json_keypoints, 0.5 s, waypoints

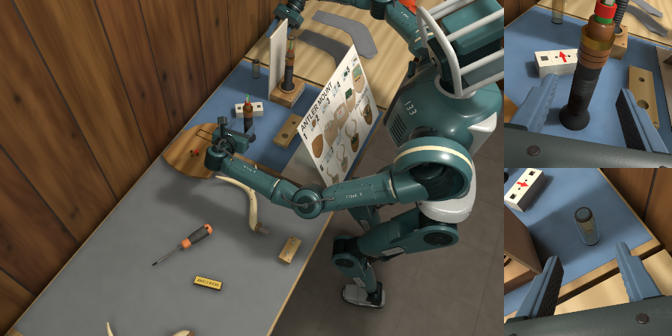R 601 -424 129, 40 67 -62, 86 -52 0, 53. L 593 28 117, -10 -94 -33, -99 11 0, 60. Base. Camera 294 907 1187, 17 -55 -82, -96 -27 -1
{"right": {"points": [552.7, -504.6, 203.5, 570.0, -405.6, 128.6, 632.1, -443.0, 128.6]}, "left": {"points": [605.5, 140.2, 157.0, 553.8, 31.8, 117.3, 632.9, 23.3, 117.4]}, "base": [0.0, 0.0, 0.000]}

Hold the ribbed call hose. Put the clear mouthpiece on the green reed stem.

{"right": {"points": [580.2, -451.5, 152.7, 599.2, -353.6, 77.6, 658.0, -389.1, 77.6]}, "left": {"points": [603.3, 104.6, 129.5, 555.5, -4.2, 89.9, 626.7, -11.9, 90.0]}}
